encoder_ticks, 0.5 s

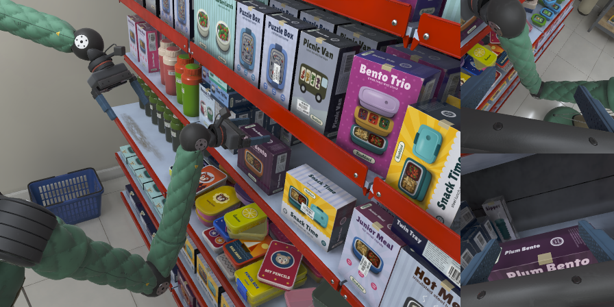R joints 31 15 26 130 -16 -81 3, 663 -643 195, 70 -70 -11, -71 -71 -1, 109. L joints 133 12 -103 108 -21 38 -41, 494 -310 294, -25 -66 -71, -94 35 0, 110. Torso joints 708. Camera -438 -847 832, 81 21 -55, 27 -96 4
2405,2216,2346,3532,1871,1131,2079,109,3565,2185,871,3275,1805,2476,1577,110,708

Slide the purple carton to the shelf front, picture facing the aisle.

2377,2179,2315,3664,1830,1039,2061,109,3564,2184,871,3273,1805,2476,1577,110,708
